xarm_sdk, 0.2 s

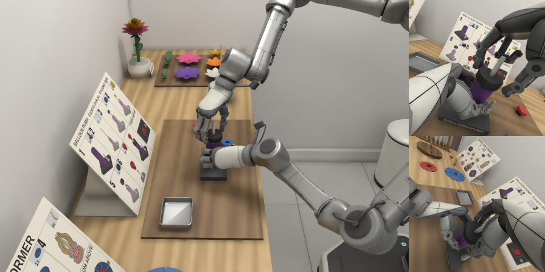R 699 10 151, 0 0 -100, 65 76 -1, 64, tips 12 11 134, 26 91 135, 7 91 135, -11 43 71. L 701 9 80, 43 -75 -50, -87 -49 0, 38, tips 14 -23 134, 26 -75 135, 7 -79 135, -11 -78 131. Base. Camera 568 1084 906, 12 -81 -58, -99 -14 -2
right.set_servo_cartesian([699.4, 10.3, 150.7, -179.7, 0.0, 139.7])
right.set_gripper_position(524)
right.move_thumb(12.1, 10.8, 133.9)
right.move_index(25.7, 91.1, 135.2)
right.move_middle(7.0, 90.9, 135.2)
right.move_ring(-10.7, 43.4, 70.7)
left.set_servo_cartesian([701.2, 8.9, 79.9, -179.5, -60.1, -61.0])
left.set_gripper_position(313)
left.move_thumb(14.0, -22.6, 133.6)
left.move_index(25.7, -75.4, 135.5)
left.move_middle(7.0, -78.6, 135.0)
left.move_ring(-10.7, -77.8, 131.4)
base.move(0.0, 0.0, 0.0)

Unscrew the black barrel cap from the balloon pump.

right.set_servo_cartesian([700.1, 10.6, 148.5, -179.6, 0.0, 123.4])
right.set_gripper_position(522)
right.move_thumb(12.4, 10.9, 133.9)
right.move_index(25.4, 91.2, 135.1)
right.move_middle(7.0, 91.1, 135.2)
right.move_ring(-10.7, 43.3, 70.7)
left.set_servo_cartesian([700.9, 9.4, 73.8, -179.9, -59.9, -60.6])
left.set_gripper_position(194)
left.move_thumb(13.0, -56.5, 122.6)
left.move_index(23.2, -56.4, 130.0)
left.move_middle(5.9, -65.8, 131.2)
left.move_ring(-11.0, -72.5, 130.0)
base.move(0.0, -0.1, 0.0)
